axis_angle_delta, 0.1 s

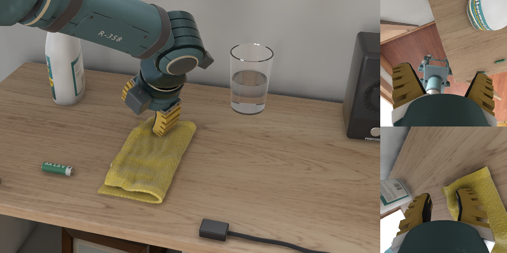R 694 -338 840, 17 50 -85, 9 -86 -50, 47. L 546 -26 1000, 0 0 -100, 0 -100 0, 87. Camera 198 -884 1292, 62 56 -55, 67 -74 1

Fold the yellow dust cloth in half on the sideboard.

right position: 0.1 0.3 1.3; rotation: 0.73 -0.63 -0.28 0.2; gripper: 4.5
left position: 0.0 0.0 0.0; gripper: 8.7
